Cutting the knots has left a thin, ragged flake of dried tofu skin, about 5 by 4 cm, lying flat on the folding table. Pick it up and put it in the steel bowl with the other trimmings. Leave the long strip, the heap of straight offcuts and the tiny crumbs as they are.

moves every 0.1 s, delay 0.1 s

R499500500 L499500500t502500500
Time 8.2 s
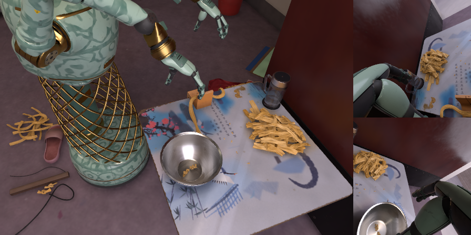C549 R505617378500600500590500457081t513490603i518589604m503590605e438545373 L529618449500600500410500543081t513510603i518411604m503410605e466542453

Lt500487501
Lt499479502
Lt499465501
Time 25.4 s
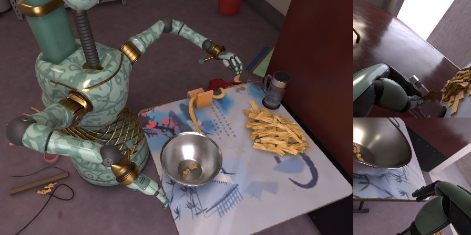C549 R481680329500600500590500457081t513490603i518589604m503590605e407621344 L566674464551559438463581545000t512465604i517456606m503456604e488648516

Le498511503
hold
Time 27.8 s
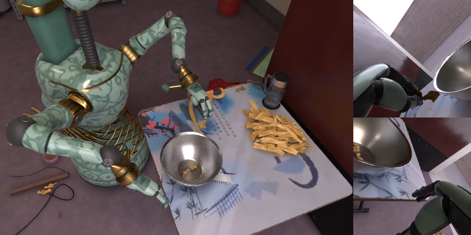C549 R481680328499600500590501457081t513490603i518589604m503590605e407622344 L524662390531584456453554570000t512466605i517457605m504456604e497623481

L476493458504502503500
L478498458504502503500e484493454
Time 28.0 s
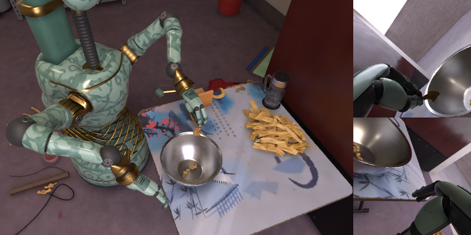C549 R481680328499600500590500457081t513490603i518589604m503590605e407622344 L519661380528587459452550572000t512466605i517457605m504456604e493618471

L481507459504501503500
L485520465503501503500
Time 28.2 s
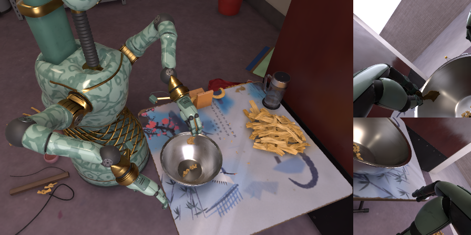C549 R481680328500600500590500457081t513490603i518589604m503590605e407621344 L514661371526589462452546575000t512466605i517457605m504456604e489615460

L493534475
L500539484499501500500
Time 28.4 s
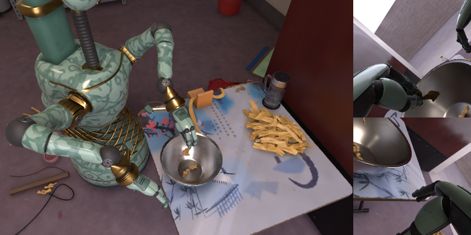C549 R481680328500600500590500457081t513490603i518589604m503590605e407621344 L511667364524590464451543576000t513466605i517457605m504456604e487617451

L503535491
L503527495
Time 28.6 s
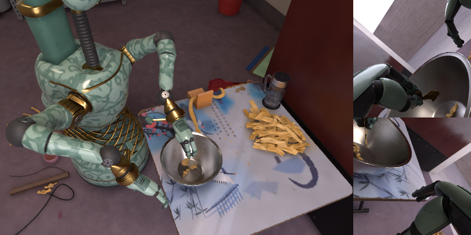C549 R481680328500600500590500457081t513490603i518589604m503590605e407621344 L512677360524590464452544576000t512466605i517457605m504456604e491626445

L502519498
L501512499
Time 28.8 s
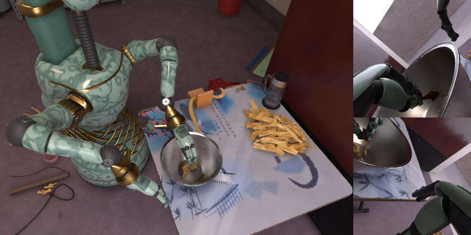C549 R481680328500600500590500457081t513490603i518589604m503590605e407621344 L512681359524590463452544576000t512466605i517457605m504456604e491628444

hold
hold
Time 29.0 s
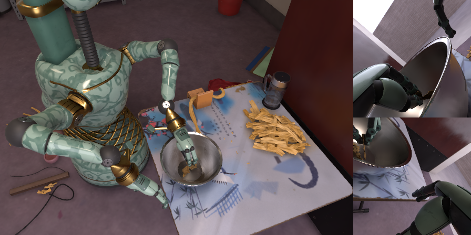C549 R481680328500600500590500457081t513490603i518589604m503590605e407621344 L512683359524590463452544576000t512466605i517457605m504456604e492630443

hold
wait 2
L501500502
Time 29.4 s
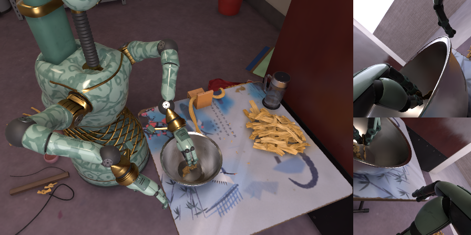C549 R481680328500600500590500457081t513490603i518589604m503590605e407621344 L512683359524590463452544576000t512466605i517457605m504456604e492630443

hold
hold
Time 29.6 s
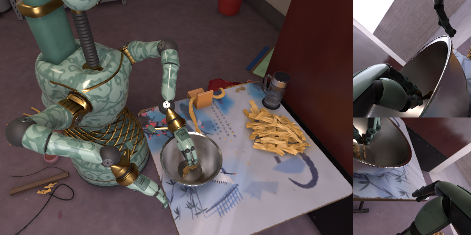C549 R481680328500600500590500457081t513490603i518589604m503590605e407621344 L513683359524590463452544576000t512466605i517457605m504456604e493630443

hold
Lt501495499i500503499m500502499
L500499501t500499500i500501500m500501500
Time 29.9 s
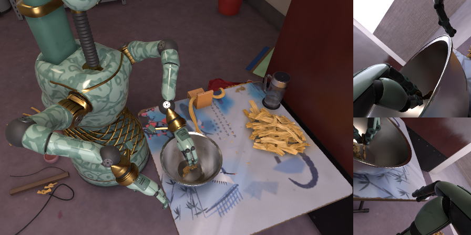C549 R481680328500600500590500457081t513490603i518589604m503590605e407621344 L513683359524590463452544576000t512466605i518456605m504456604e493630444

Lt500501500i500499500m500499500
Lt500503500i500498500m500497500
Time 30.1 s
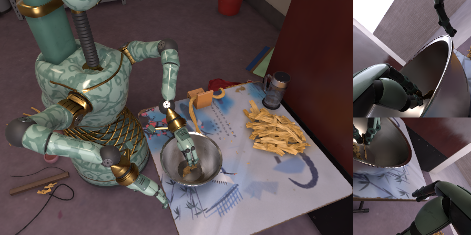C549 R481680328500600500590500457081t513490603i518589604m503590605e407621344 L513683359524590463452544576000t512467605i518455606m504456605e493630444

Lt500504500i500496500m500496500
Lt500507499i500492499m500492500
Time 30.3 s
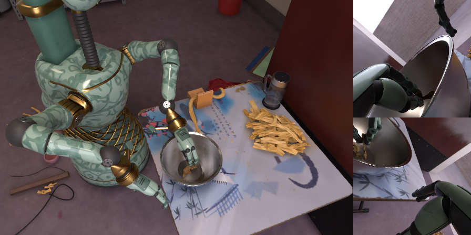C549 R481680328500600500590500457081t513490603i518589604m503590605e407621344 L513683359524590463452544576002t512469605i518454606m504454604e493630444

Lt500513500i500485500m500486501
hold
